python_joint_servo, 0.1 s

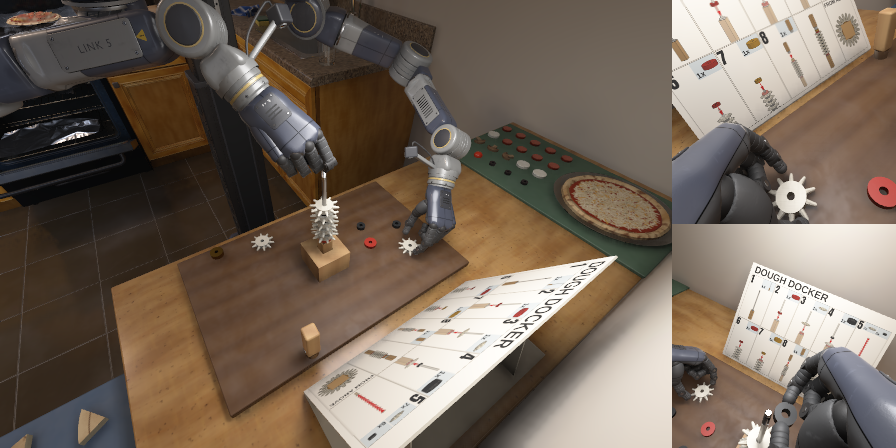R joints 38 95 -79 100 77 -62 67, 521 -23 295, -6 40 -91, 99 14 0, 8, tips 17 29 106, 18 61 107, 7 44 67, -10 41 60, -21 41 54. L joints 49 67 -95 65 103 -42 -12, 591 189 44, -15 -38 -91, -93 36 0, 31, tips 15 -15 125, 15 -78 125, 6 -44 74, -10 -40 66, -22 -39 60. Torso joints 585. Base. Camera 878 -225 584, -57 39 -72, 55 84 2
right.servo_j([0.659, 1.665, -1.374, 1.746, 1.337, -1.082, 1.170])
right.gripper.move(0.008)
right.move_thumb(0.017, 0.029, 0.106)
right.move_index(0.018, 0.061, 0.107)
right.move_middle(0.007, 0.044, 0.067)
right.move_ring(-0.010, 0.041, 0.060)
right.move_little(-0.021, 0.041, 0.054)
left.servo_j([0.861, 1.178, -1.656, 1.132, 1.796, -0.733, -0.204])
left.gripper.move(0.031)
left.move_thumb(0.015, -0.015, 0.125)
left.move_index(0.015, -0.078, 0.125)
left.move_middle(0.006, -0.044, 0.074)
left.move_ring(-0.010, -0.040, 0.066)
left.move_little(-0.022, -0.039, 0.060)
torso.move(0.585)
base.move(0.000, 0.000, 0.000)

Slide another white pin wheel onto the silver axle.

right.servo_j([0.620, 1.665, -1.383, 1.740, 1.310, -1.086, 1.207])
right.gripper.move(0.006)
right.move_thumb(0.017, 0.029, 0.107)
right.move_index(0.018, 0.059, 0.107)
left.servo_j([0.853, 1.167, -1.656, 1.119, 1.791, -0.723, -0.204])
left.move_thumb(0.015, -0.016, 0.125)
left.move_index(0.015, -0.079, 0.125)
left.move_little(-0.021, -0.039, 0.059)
